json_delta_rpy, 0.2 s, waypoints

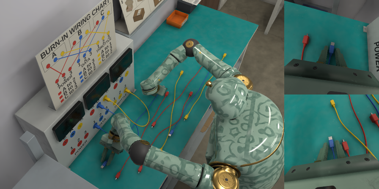R 506 -345 21, -17 -65 -74, -97 25 1, 25. L 631 173 21, 16 65 -74, 97 -24 -1, 25. Base. Camera 259 741 1369, 20 -59 -78, -95 -32 0

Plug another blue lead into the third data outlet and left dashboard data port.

{"right": {"position": {"x": -0.4, "y": -0.4, "z": -4.7}, "rotation": {"roll": 0.1, "pitch": -0.3, "yaw": -0.1}}, "left": {"position": {"x": -0.4, "y": -0.4, "z": -4.7}, "rotation": {"roll": 0.0, "pitch": 0.0, "yaw": -0.1}}}
